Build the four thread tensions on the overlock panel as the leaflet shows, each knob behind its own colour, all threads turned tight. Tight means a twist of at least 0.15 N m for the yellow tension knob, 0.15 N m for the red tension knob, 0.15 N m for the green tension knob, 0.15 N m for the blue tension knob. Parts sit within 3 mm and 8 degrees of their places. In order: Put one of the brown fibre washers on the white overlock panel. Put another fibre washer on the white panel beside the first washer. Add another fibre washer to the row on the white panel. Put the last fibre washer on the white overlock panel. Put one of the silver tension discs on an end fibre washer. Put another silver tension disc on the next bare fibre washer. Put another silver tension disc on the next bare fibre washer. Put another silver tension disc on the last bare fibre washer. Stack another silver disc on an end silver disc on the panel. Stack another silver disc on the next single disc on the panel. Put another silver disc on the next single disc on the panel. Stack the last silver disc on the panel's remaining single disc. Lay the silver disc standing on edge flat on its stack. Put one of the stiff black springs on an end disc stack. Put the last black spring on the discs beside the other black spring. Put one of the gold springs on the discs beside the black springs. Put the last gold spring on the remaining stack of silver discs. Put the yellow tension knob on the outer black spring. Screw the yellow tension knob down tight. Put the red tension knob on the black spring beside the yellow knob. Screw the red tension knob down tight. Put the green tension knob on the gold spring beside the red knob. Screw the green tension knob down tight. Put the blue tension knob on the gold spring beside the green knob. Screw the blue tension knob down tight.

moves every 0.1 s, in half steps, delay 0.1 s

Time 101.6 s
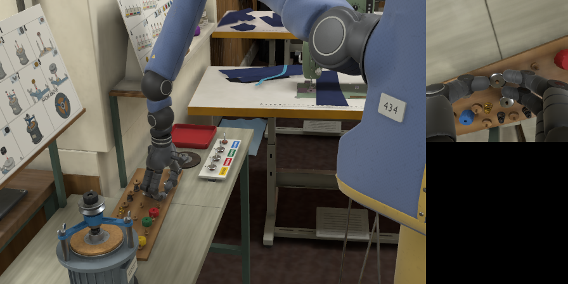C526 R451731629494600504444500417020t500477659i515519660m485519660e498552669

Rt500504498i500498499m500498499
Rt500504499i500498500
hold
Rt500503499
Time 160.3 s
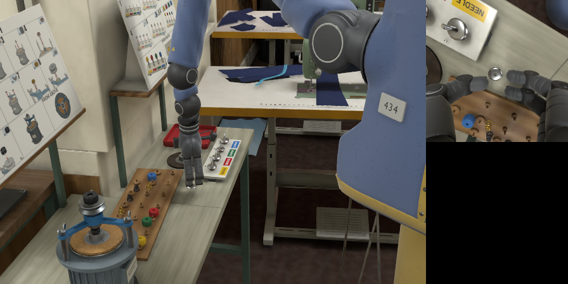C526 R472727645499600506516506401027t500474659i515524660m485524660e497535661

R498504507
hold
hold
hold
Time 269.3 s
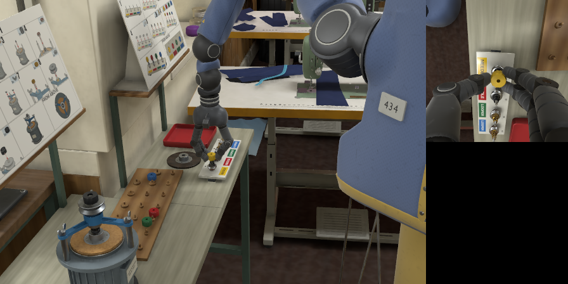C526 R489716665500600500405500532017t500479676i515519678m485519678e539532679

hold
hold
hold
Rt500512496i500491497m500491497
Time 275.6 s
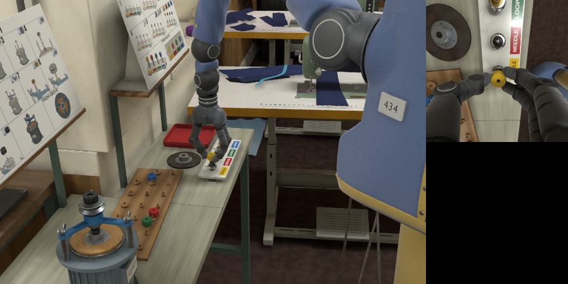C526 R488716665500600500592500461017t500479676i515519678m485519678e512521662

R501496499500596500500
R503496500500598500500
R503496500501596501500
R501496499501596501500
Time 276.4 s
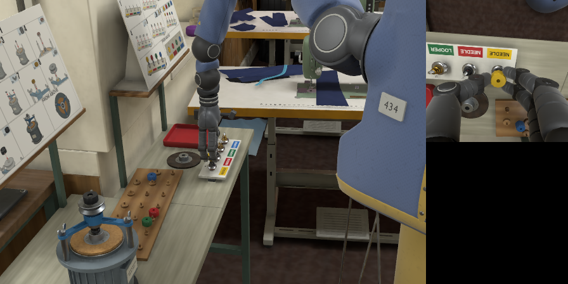C526 R489717666500600500461500408017t500479676i515519678m485519678e527526672

R501496499500598500500
R501496499500598500500
R501496499500596500500e525522520
R501496499501596501500
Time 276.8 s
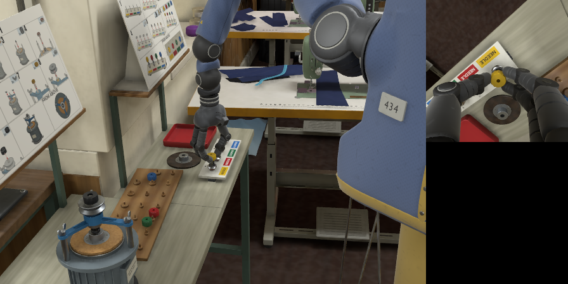C526 R489717665500600499408500460017t500479676i515519678m485519678e533528675

R501496499503596500500
R501496499501596499500
R501496499500596500500
R501496499500590500500e525524520
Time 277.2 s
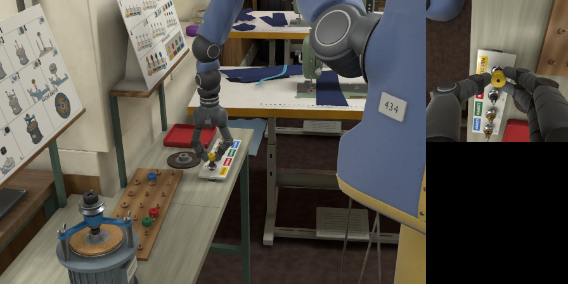C526 R489717665500600500405500532017t500479676i515519678m485519678e538532679

R501496499500556500500
hold
hold
hold
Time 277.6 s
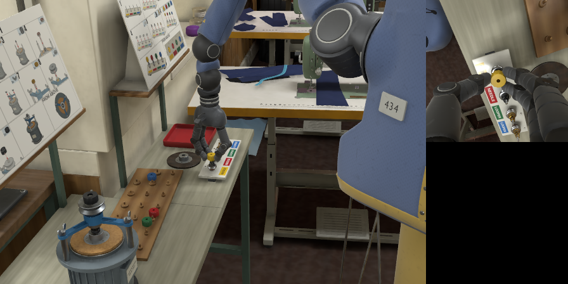C526 R489717665500600499416500555017t500479676i515519678m485519678e541533680

Rt500512496i500491497m500491497
R503496500500496500500t500499500i500499500m500499500
R503496500500484500500t500499500i500501500m500501500
R503496500501466499500t500498500i500503500m500503500
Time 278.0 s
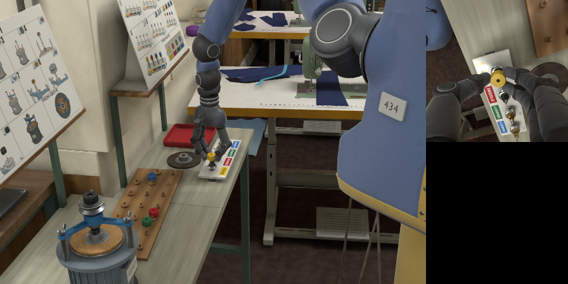C526 R489716665500600499415500552020t500478677i515520678m485520678e541533680

R501498501501438499500t500497500i500503500m500504500
R500498500500414500500t500495500i500505500m500506500
R500496500500406500500i500504499
R500496500500404500500
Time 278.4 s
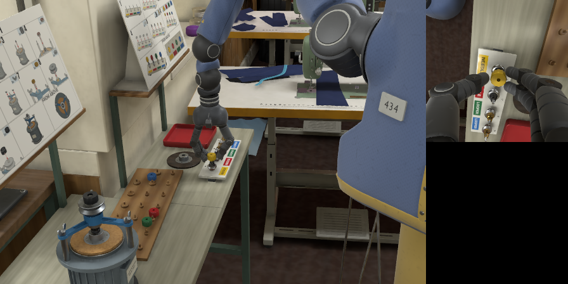C526 R489716666500600500400500503029t500473677i515525678m485525678e537531678

R500498500500402500500i500501500e470496487
R499498499500404500500
R499498499500404500500
R500498497500404500500
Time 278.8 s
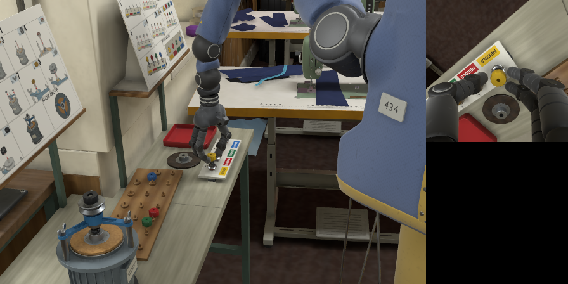C526 R489716666500600500425500434033t500472677i515527678m485527678e531528674

R500498497500404500500
R499496499500404500500e472498488
R499496499499404499500
R500498497500404500500
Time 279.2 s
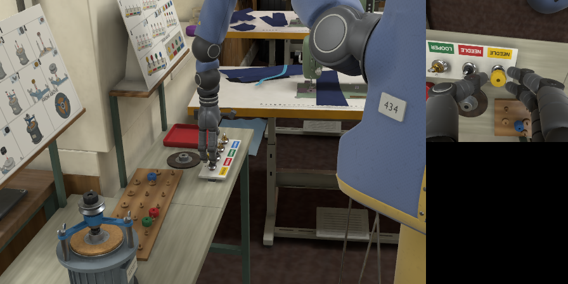C526 R488716666500600500489500401033t500472677i515527678m485527678e525525670

R500498497500402500500
R500496497500404500500
R500496497500404500500
R500498497500404500500e470502487
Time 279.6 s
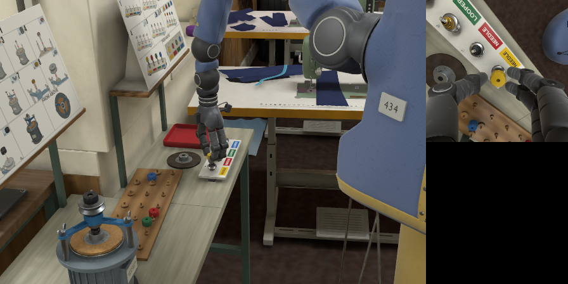C526 R488716665500600500567500426033t500472677i515527678m485527678e516522665

R500498497500404500500
R501498496500404500500
R501498496500404500500
R503496497500402500500
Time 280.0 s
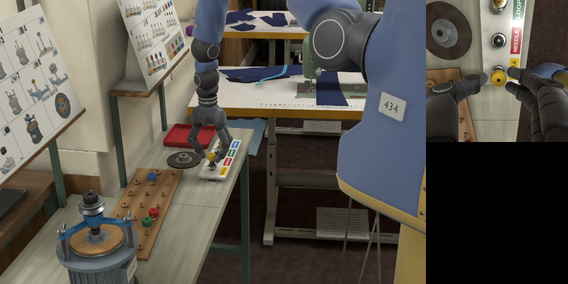C526 R488716665500600500600500490033t500472677i515527678m485527678e510521661

R503496497500402500500e473504487
R503498497500404500500
R503498497500404500500
R504498499499404499500
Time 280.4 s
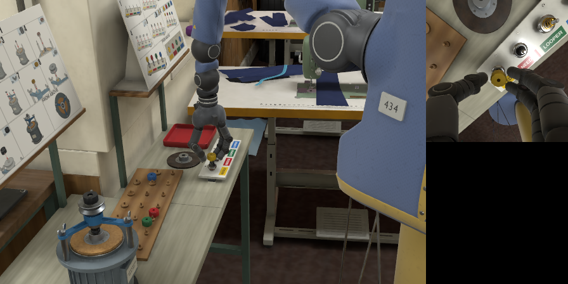C526 R488716665500600500585500553033t500472677i515527678m485527678e506520658

R503496500499404499500
R503496500500404500500
R504496499500404500500e478508488
R504498499500404500500
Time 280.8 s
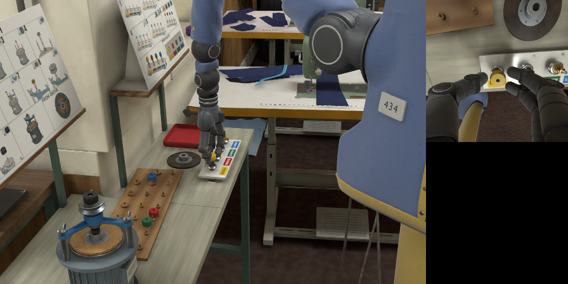C526 R488716664500600500517500599033t500472677i515527678m485527678e499520652

R503498500500422500500
R501498499500462500500
hold
hold
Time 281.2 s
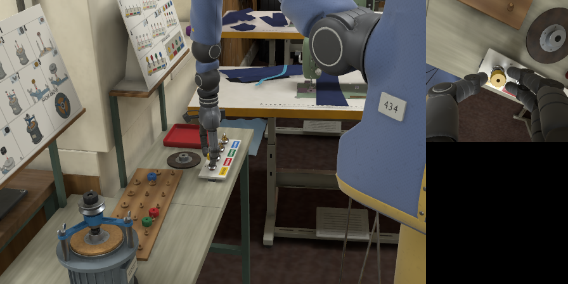C526 R489716664500600501481500598033t500472677i515527678m485527678e496520650

Rt500505500i500495500m500495500
hold
Rt500505500i500495500m500495500
Rt500505500i500495500m500495500
Rt500501500i500495500m500495500
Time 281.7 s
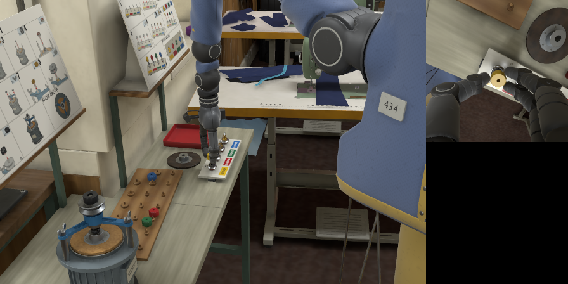C526 R489716664500600500482500598024t500476677i515523678m485522678e496520650

Ri500499500m500499500
Rt500509497i500494498m500494498
Rt500519492i500488495m500488495
Rt500526488i500481492m500482492
Rt500524489
R501496501500518500500
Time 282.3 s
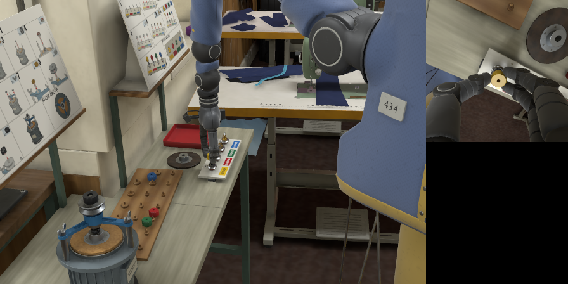C526 R489717664500600500482500598018t500479676i515520678m485519678e496520650

R501494501499556501500
R501494501499584501500
R501496501500594500500
R500496500501594501500
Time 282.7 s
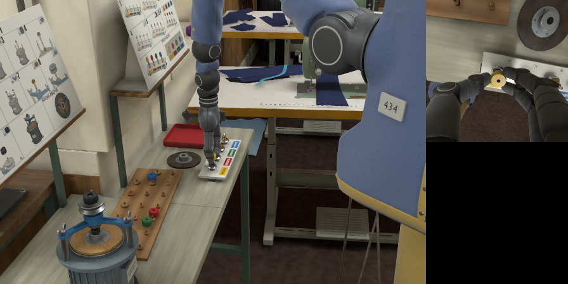C526 R488717664500600499528500596017t500479676i515519677m485519677e500520653

R501494499501594501500e527508524
R503494500500594500500
R503496500500596500500
R503496500500596500500
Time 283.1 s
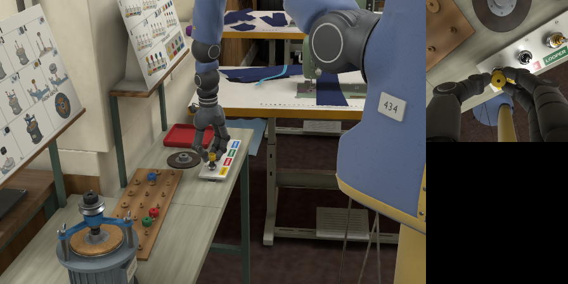C526 R488717665500600500579500561017t500479676i515519677m485519677e505520657

R501494499501596501500
R503494500501596501500
R501496499500594500500e527514524
R501496499500594500500
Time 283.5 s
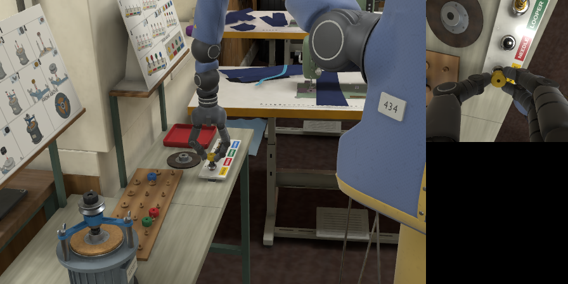C526 R488717665500600500598500482017t500479676i515519677m485519677e512521662

R503494500500594500500
R501494499500594500500
R501496499501594501500
R501494499501594501500
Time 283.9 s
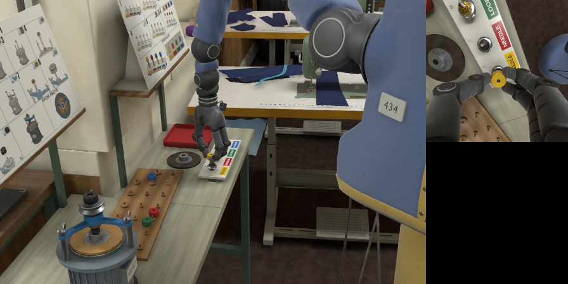C526 R488717666500600500568500427017t500479676i515519677m485519677e516522665

R501494499500596500500e525516523
R501496499500596500500
R501494499501594501500
R501494499501594501500
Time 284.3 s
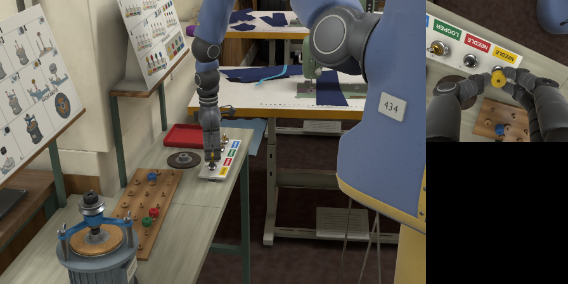C526 R488717666500600500493500400017t500479676i515519677m485519677e524525670

R501496499500596500500
R501494499500596500500e525520520
R501494499501594501500
R501494499501592501500
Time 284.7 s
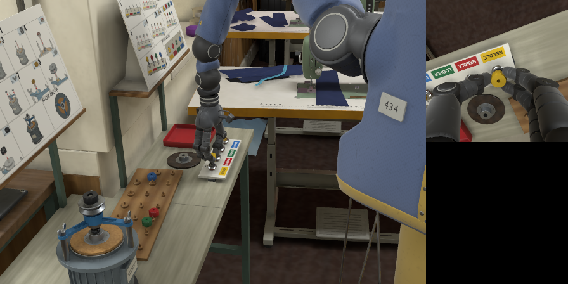C526 R489717666500600500435500424017t500479676i515519677m485519677e529527673

R501494499500582500500
R501494499500572500500
R500494500501568499500
R500494500501568499500e515520516
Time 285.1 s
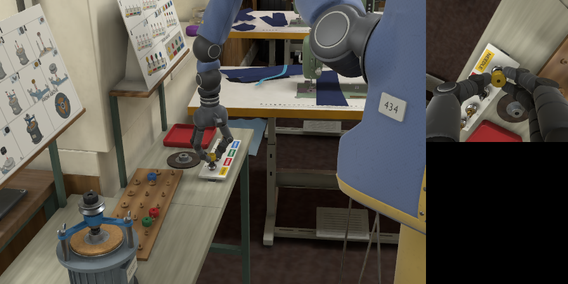C526 R489717665500600499403500477017t500479676i515519677m485520677e534529676

R500496500501570501500
R501496501501570501500
R501494501500570500500
R501494501500562500500i500485494m500481493
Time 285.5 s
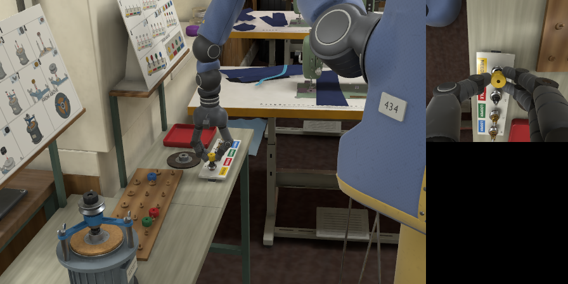C526 R489717665500600500404500528017t500480676i515518677m485520677e539532679

R503496503503536500500
hold
hold
R503496503500502500500t500521491i500487495m500482494
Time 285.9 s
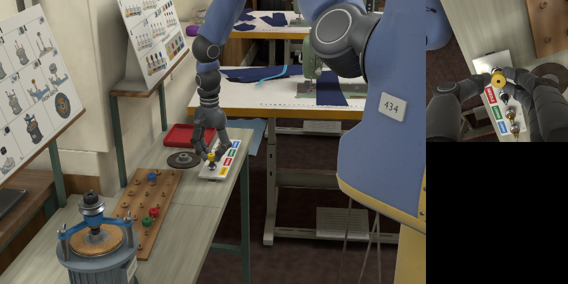C526 R489717664500600500415500553017t500479676i515518677m485521678e540533680

Rt500510497i500494498m500492498
Rt500499500i500501500m500501500
Rt500498500i500502500m500502500
Rt500497500i500502500m500503500
